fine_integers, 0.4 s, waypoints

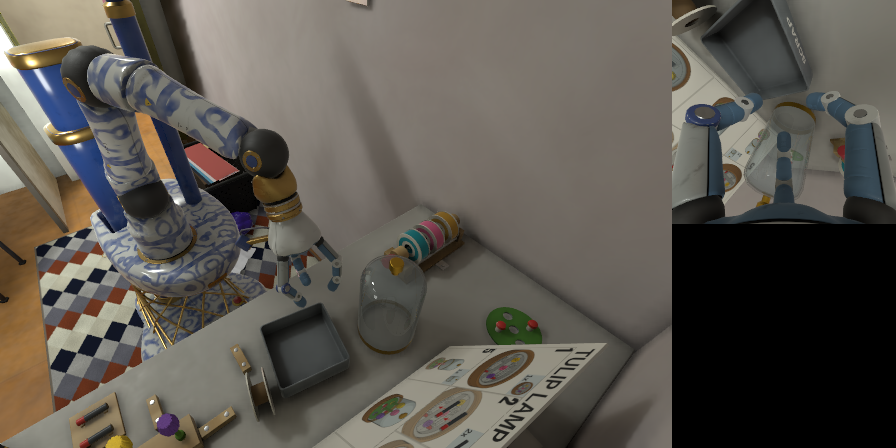R 582 83 112, 40 -6 -92, -18 97 -14, 54, tips 0 -35 147, 31 18 147, -30 17 147. Camera 863 -148 611, -50 53 -69, 73 68 -1
58154,8337,11213,-2831,27210,-1419,5406,0,-3478,14680,3094,1773,14683,-3004,1727,14679

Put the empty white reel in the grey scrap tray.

62042,-8098,12505,-8724,28588,1729,5450,0,-3501,14685,3077,1751,14676,-3035,1747,14687
